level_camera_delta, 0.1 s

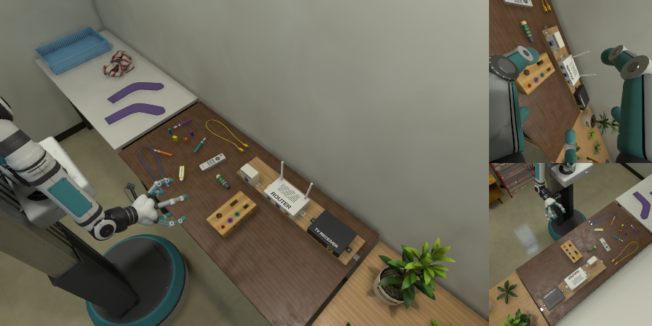R -299 900 518, 64 50 59, 75 -22 -63, 130, tips 0 -74 147, 69 -23 147, 43 59 147, -43 59 147, -69 -23 147. Base. Camera 2049, -4 80 60, 100 5 0

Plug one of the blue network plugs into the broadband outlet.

R529511538496511513483t500506500i490504500m494491500r506491500l510504500 B500500500
